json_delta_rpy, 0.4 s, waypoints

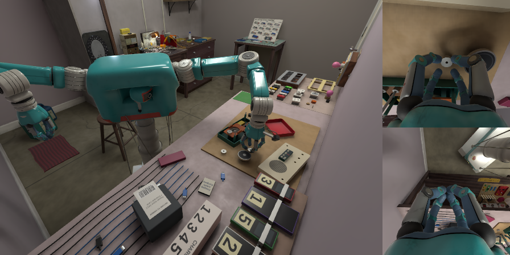R 369 -318 177, 0 0 -100, 3 100 0, 5, tips 0 -9 124, 9 0 124, 0 9 123, -9 0 123. L 453 499 35, 0 -1 -100, 98 -21 1, 29, tips 0 21 122, 20 0 122, 0 -21 122, -22 0 122. Base. Camera 984 138 598, -79 13 -60, 18 98 -2

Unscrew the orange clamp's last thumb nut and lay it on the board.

{"right": {"position": {"x": -0.1, "y": -0.1, "z": -0.1}, "grip": 0.03, "thumb": {"thumb_x": 0.0, "thumb_y": 0.3, "thumb_z": -0.1}, "index": {"index_x": 0.4, "index_y": 0.0, "index_z": -0.3}, "middle": {"middle_x": 0.0, "middle_y": 0.2, "middle_z": -0.7}, "ring": {"ring_x": 0.3, "ring_y": 0.0, "ring_z": -0.1}}, "left": {"position": {"x": -22.2, "y": -14.6, "z": 60.4}, "rotation": {"roll": 0.4, "pitch": -0.2, "yaw": -24.1}, "grip": 0.26, "thumb": {"thumb_x": 0.0, "thumb_y": 2.0, "thumb_z": 1.0}, "index": {"index_x": 2.3, "index_y": 0.0, "index_z": 0.7}, "middle": {"middle_x": 0.0, "middle_y": -1.5, "middle_z": 0.5}, "ring": {"ring_x": -0.7, "ring_y": 0.0, "ring_z": 0.3}}, "base": {"forward": -0.2, "left": 0.0, "turn_left": 0.0}}
